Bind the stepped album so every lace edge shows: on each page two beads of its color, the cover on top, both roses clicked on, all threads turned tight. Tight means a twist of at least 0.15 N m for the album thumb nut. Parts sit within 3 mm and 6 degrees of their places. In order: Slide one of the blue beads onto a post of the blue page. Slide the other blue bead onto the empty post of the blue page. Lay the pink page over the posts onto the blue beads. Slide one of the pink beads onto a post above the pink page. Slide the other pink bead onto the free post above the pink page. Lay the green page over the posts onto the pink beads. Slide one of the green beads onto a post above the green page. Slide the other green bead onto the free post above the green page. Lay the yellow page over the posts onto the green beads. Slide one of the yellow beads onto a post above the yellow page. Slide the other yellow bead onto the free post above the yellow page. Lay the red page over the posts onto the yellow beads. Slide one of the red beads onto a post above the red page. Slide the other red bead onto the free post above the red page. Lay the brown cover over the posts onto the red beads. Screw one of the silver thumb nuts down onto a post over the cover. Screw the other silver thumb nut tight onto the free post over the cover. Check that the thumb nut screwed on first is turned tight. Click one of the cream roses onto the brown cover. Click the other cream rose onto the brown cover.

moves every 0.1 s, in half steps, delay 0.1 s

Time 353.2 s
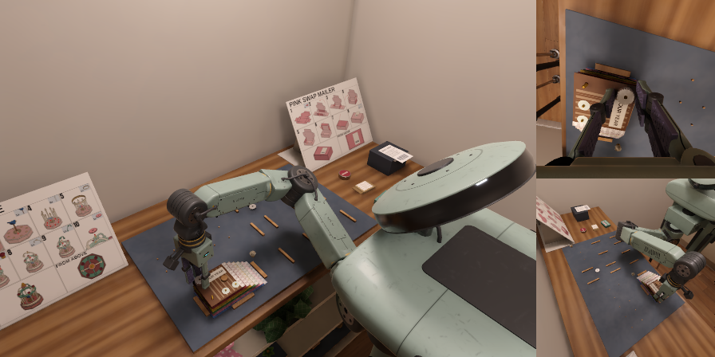C536 R456694402500600500410500544032e522660457

R500500500500396500500e499504501
R500500500500396500500e503498500
R500500500500396500500e500500500
R500500500500396500500e506492500
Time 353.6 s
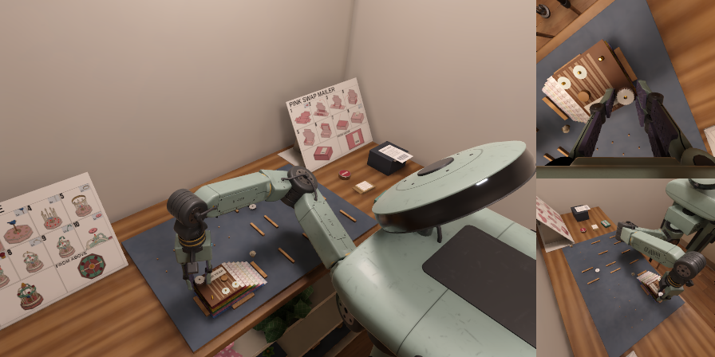C536 R456694402500600500405500468032e522660457

R500500500500396500500e500500500
R500500500500394500500e501496499
R499500499500396500500
R500500500500396500500e500500500
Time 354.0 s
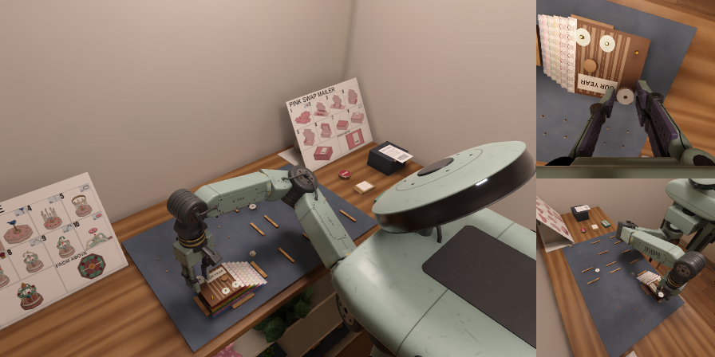C536 R456694402500600500447500415032e522659457

R500500500500394500500
R501500501501398501500e489522503
R500502500500430500500
R500500500500472500500
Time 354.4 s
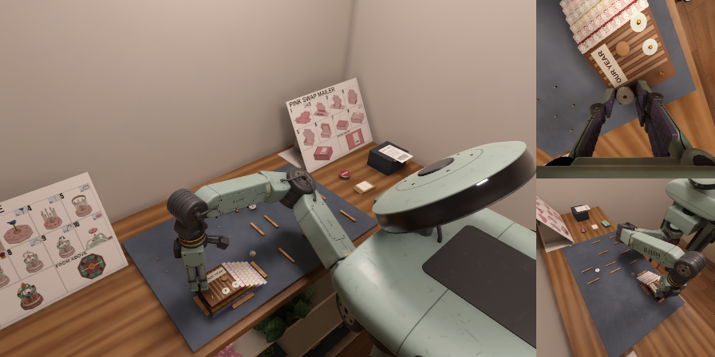C536 R456694402500600500522500402032e521662457

hold
hold
R500500500500500500489
hold
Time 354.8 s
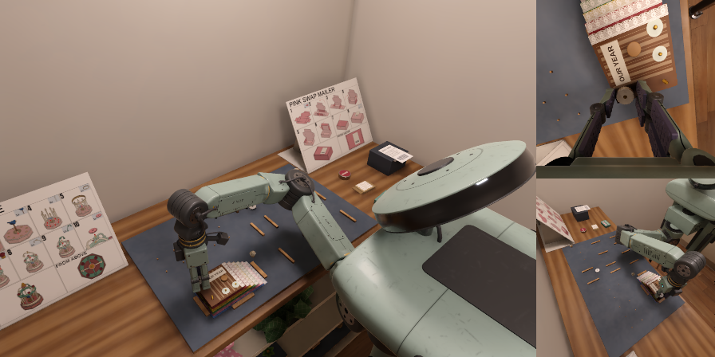C536 R456694402500600500534500406032e520663458

hold
hold
hold
hold
